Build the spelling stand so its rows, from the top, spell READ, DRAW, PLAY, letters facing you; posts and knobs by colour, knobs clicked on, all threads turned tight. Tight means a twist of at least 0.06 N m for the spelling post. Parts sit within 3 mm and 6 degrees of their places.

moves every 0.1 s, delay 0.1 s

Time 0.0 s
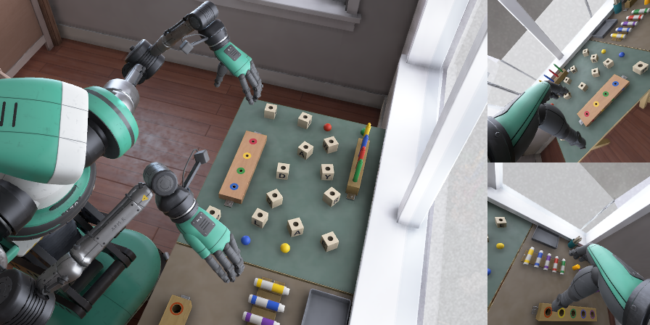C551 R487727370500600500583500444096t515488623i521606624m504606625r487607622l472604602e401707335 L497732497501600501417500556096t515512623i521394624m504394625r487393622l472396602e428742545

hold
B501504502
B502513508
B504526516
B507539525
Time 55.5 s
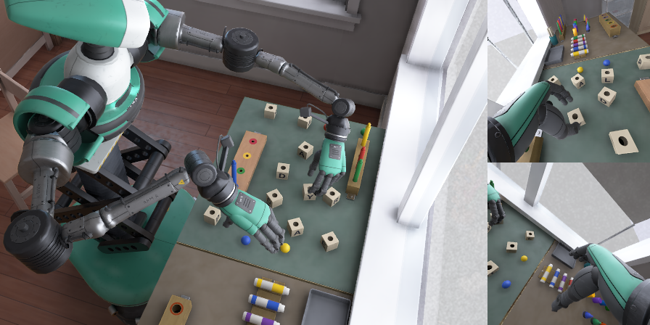C551 R506731385499600500595500468096t515488623i521606624m504606625r487607622l472604602e405701362 L551771450469595499497500600046t515483624i523423626m506423625r490460566l478461559e501715522

hold
L500500500
hold
R500501500e502505500 L500499500
R500505500e504516499 L500498501e504500506
R500512500e506527499 Le507503511
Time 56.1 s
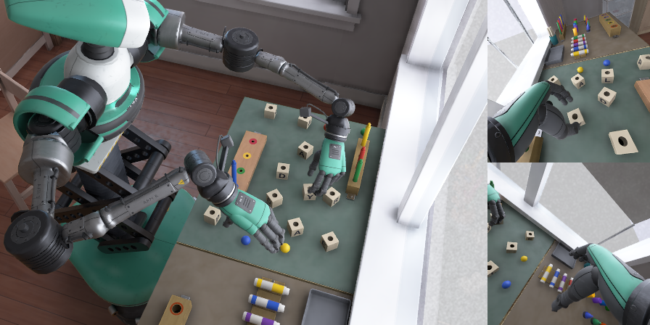C551 R506731386500600500595500468096t515488623i521606624m504606625r487607622l472604602e406703362 L551771450469595499497500600046t515483624i523423626m506423625r490460566l478461559e501715522

R501516500e508533498 Le510506515
R501518500500500501500e509536498 L500498500e512509517
R500519500e509538498 L500498500e513511517
R500519500e509539498 Le512512515
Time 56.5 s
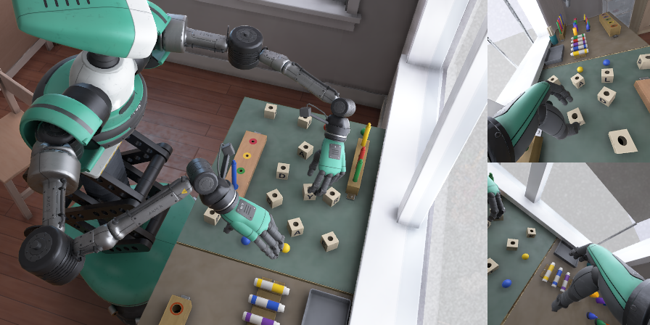C551 R507739385499600500595501468096t515488623i521606624m504606625r487607622l472604602e409718362 L551771450469595499497500600046t515483624i523423626m506423625r490460566l478461559e506719529

R499517500e509538498 L500499500e511512513
R499514500e509534499 Le509511510
R499510500e508529500 L499500501e507510507
R499505500e507523501 L499499500e504506504
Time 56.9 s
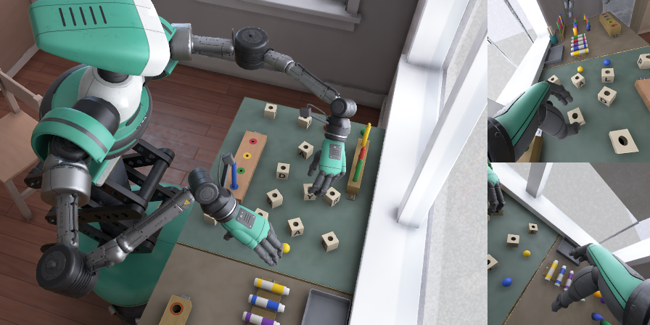C551 R507745385499600500595501469096t515488623i521606624m504606625r487607622l472604602e413732361 L551771450469595499497500600046t515483624i523423626m506423625r490460566l478461559e509723533

R498501501500500499500e506517502 Le503503502
hold
hold
hold
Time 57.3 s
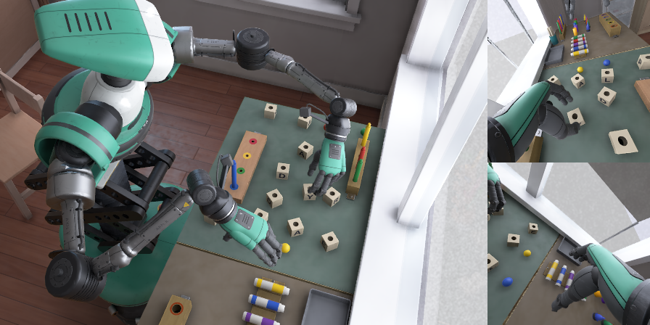C551 R506745386500600500595500468096t515488623i521606624m504606625r487607622l472604602e414736362 L551771450470595499497500600046t515483624i523423626m506423625r490460566l478461559e510724534

R500500500
hold
L500504500
L500510500
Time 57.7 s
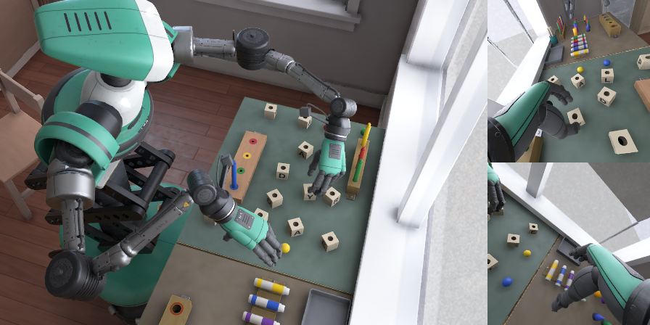C551 R506745386500600500595500469096t515488623i521606624m504606625r487607622l472604602e414736362 L551772450469595499497500600046t515483624i523423626m506423625r490460566l478461559e510724534

L500516500
L500519500
L500518500
L499515500
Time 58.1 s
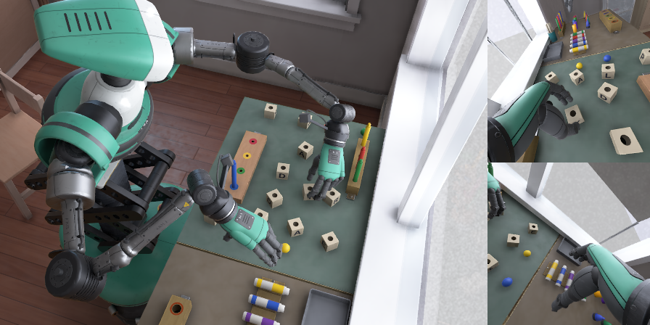C551 R506746386500600500595500469096t515488623i521606624m504606625r487607622l472604602e414736362 L551779450469595499497500600046t515483624i523423626m506423625r490460566l478461559e510728533

L499509500t500495500i500506500m500505500
L500505500
Lt500495500i500506500m500505500
Lt500496500i500506500m500505500
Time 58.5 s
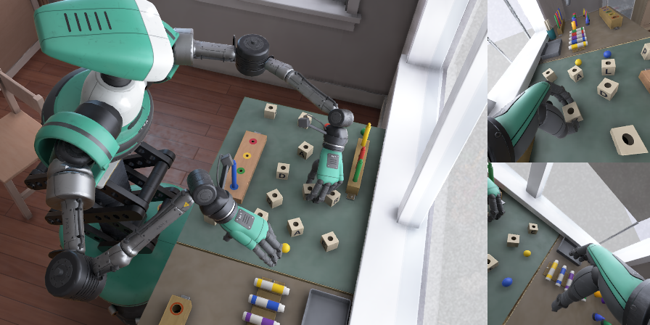C551 R506745386500600500595500469096t515488623i521606624m504606625r487607622l472604602e414736362 L551781450469595499497500600036t515479624i523429626m506427625r490460566l478461559e510729533

Lt500496500i500506500m500505500
Lt500499500i500504500m500505500
Lt500501500i500501499m500502500
Lt500494499i500504499m500502499
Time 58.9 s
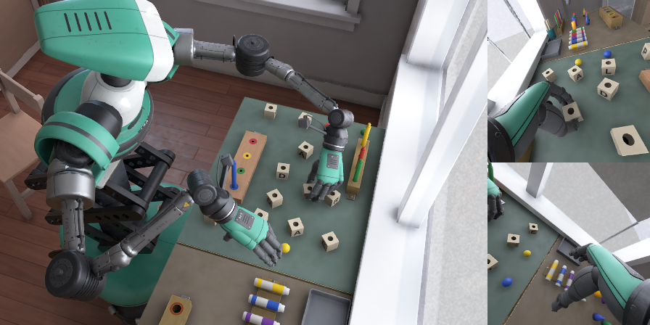C551 R506746386500600500595500469096t515488623i521606624m504606625r487607622l472604602e414736362 L551781450469595499497500600033t515479625i524432626m506432626r490460566l478461559e510729533

Lt501487497i500506498m500503498r500500497l500500498
Lt501483496i499508498m500505498l501500497
Li499508498m500506498r500500497
Li499509498r500500497l501499497
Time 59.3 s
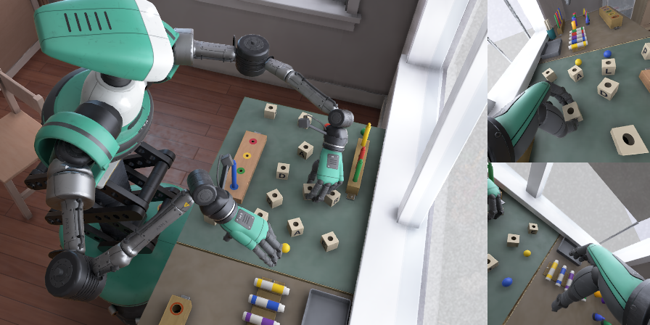C551 R506746386500600500595500469096t515488623i521606624m504606625r487607622l472604602e414736362 L551781450469595499497500600030t515477624i524433625m506432625r490460563l479461557e510729533

L499493500t502486497
L499484500500501500500r500500497l500500498
L498468500500503500500r500500497l500500498e501483498
L496455500500506500500
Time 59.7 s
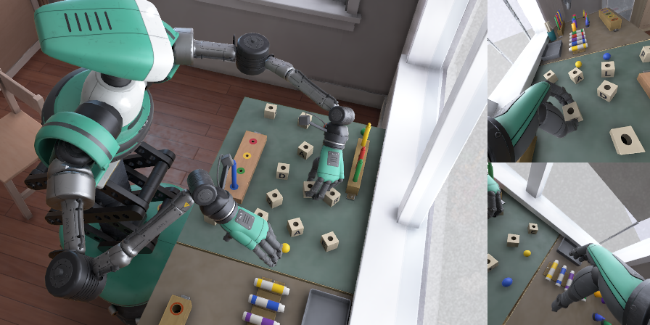C551 R506746386500600500595500469096t515488623i521606624m504606625r487607622l472604602e414736362 L551775450469595500498500600030t515477624i524433626m507432625r491460560l479460554e510726533

L492447500500511500500r499499497l500499498
L486447500500516500500
L478450500501523500500
L471454500501529500500t502485497r500499499l500499499
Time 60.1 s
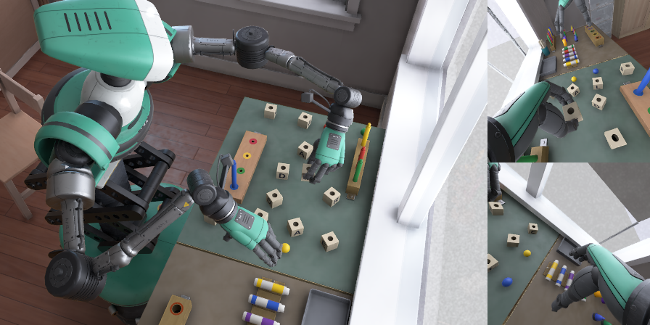C551 R506746386500600500595500469096t515488623i521606624m504606625r487607622l472604602e414736362 L546755450470595506519500598030t515477624i524433626m507432625r490459557l478459552e509718528

L464463500501534501500e492481473
L460473501501536501500
L460483501501537501500r500498499
L461490501500537501500
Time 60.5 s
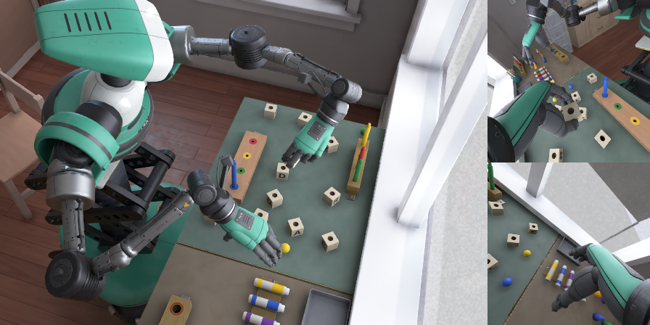C551 R506746385500600500595500469096t515488623i521606624m504606625r487607622l472604602e414736362 L533743451476595519558499582030t515477624i524433626m507432625r490458556l478458551e507712521

L464496501500536501500
L465499502501535500500e495497485
L465501501501536500500e492486486
L463500501501537500500e489473487
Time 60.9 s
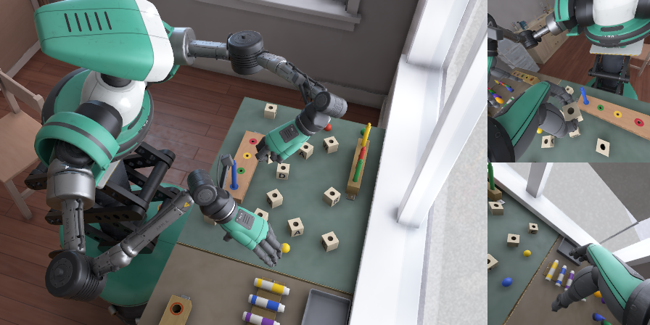C551 R506746386500600500595500469096t515488623i521606624m504606625r487607622l472604602e414736362 L518742452490595529592498538030t515477624i524433626m507432625r490457556l478458551e504709513

L462501502501537501500e486467488
L461501503501536501500e486469489
L464503503500531501500e489479493
L468503502500526500500e492486496
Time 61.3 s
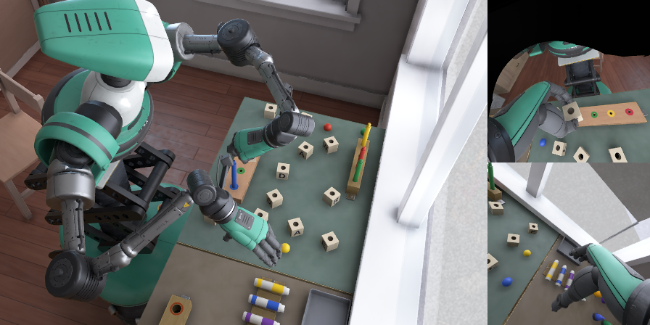C551 R506746385500600500595500469096t515488623i521606624m504606625r487607622l472604602e414736362 L503742453505595532599499489030t515477624i524433626m507432625r490457556l478458551e499698509

L476503502500517500500
L485504501500510500500t503485497i498509498
L494502500500504500500
hold
